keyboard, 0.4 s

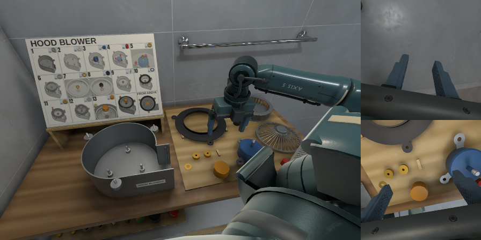R 153 374 398, -1 100 5, 99 1 15, 101. L -179 917 -458, 34 90 -27, 2 -29 -96, 41. Base. Head -40 40. Camera 1313, 0 64 77, 100 0 0

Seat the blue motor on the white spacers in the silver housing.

R> d86 f14 s2 k2 q3
